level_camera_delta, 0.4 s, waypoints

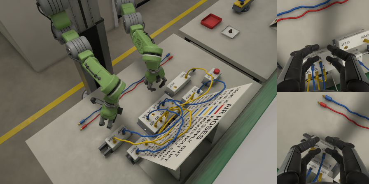R -153 813 382, -20 97 -11, 28 16 95, 14, tips 18 -16 146, 18 15 146, -18 14 145, -18 -14 145. L 81 813 594, 12 99 10, 89 -15 42, 19, tips 18 17 146, 18 -17 146, -18 -17 146, -18 17 146. Base. Camera 939, -1 83 56, 100 1 0

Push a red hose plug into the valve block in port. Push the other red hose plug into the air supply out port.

R461492507499480526505t500498501i500503501m500504501r500496501 L525494583525527503501t500500501i500500500m500500500r500500500 B500500500
